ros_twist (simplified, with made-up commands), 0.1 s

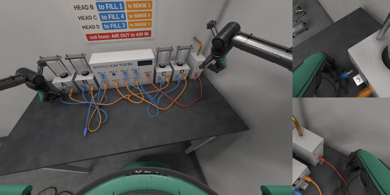R 576 -318 1021, 27 24 -93, 24 -95 -17, 13, tips 17 27 106, 17 67 107, 7 43 74, -10 41 66, -21 39 60. L 502 513 873, 29 -33 -90, 6 -93 36, 1, tips 19 -35 106, 18 -57 108, 7 -45 62, -10 -43 56, -22 -42 51. Base. Head 0 47. Camera 109 0 1350, 63 0 -78, 0 -100 0

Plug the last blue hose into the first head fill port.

right_twist: {linear: {x: 0.000, y: 0.000, z: 0.000}, angular: {x: 0.00, y: 0.00, z: 0.00}}
right_gripper: {position: 0.013}
right_thumb: {thumb_x: 0.000, thumb_y: 0.000, thumb_z: 0.000}
right_index: {index_x: 0.000, index_y: 0.000, index_z: 0.000}
right_middle: {middle_x: 0.000, middle_y: 0.000, middle_z: 0.000}
right_ring: {ring_x: 0.000, ring_y: 0.000, ring_z: 0.000}
right_little: {little_x: 0.000, little_y: 0.000, little_z: 0.000}
left_twist: {linear: {x: 0.033, y: -0.003, z: -0.005}, angular: {x: -0.87, y: -0.13, z: 0.09}}
left_gripper: {position: 0.000}
left_thumb: {thumb_x: 0.000, thumb_y: 0.000, thumb_z: 0.000}
left_index: {index_x: 0.000, index_y: 0.000, index_z: 0.000}
left_middle: {middle_x: 0.000, middle_y: 0.000, middle_z: 0.000}
left_ring: {ring_x: 0.000, ring_y: 0.000, ring_z: 0.000}
left_little: {little_x: 0.000, little_y: 0.000, little_z: 0.000}
cmd_vel: {linear: {x: 0.000, y: 0.000}, angular: {z: 0.00}}
head: {pan: 0.00, tilt: 0.00}
